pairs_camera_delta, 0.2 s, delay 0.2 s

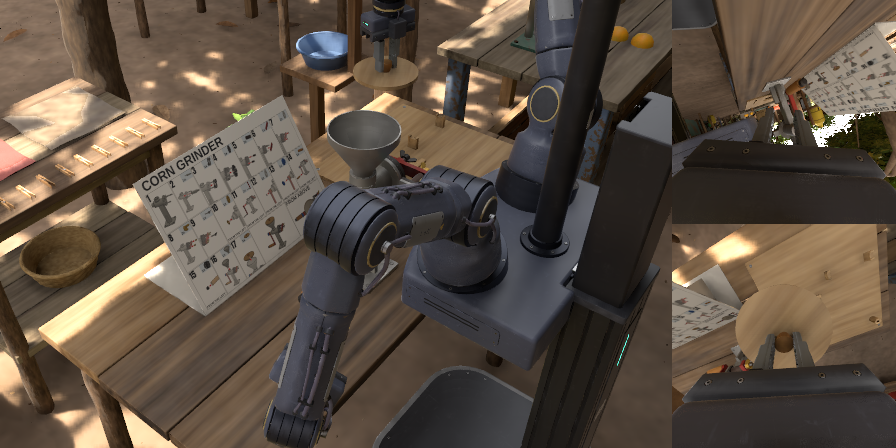R 110 -351 1553, 0 77 64, 84 -35 41, 25. L -32 212 1197, 12 -29 95, -86 -51 -4, 28. Base. Camera 1856, -1 -77 -64

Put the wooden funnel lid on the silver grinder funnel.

R: position x=-24 y=+23 z=-123 rotation rx=-0.5 ry=-9.2 rz=-7.8 grip=-25 | L: position x=+0 y=+0 z=+0 | base forward=+0 left=+0 turn_left=+0.0
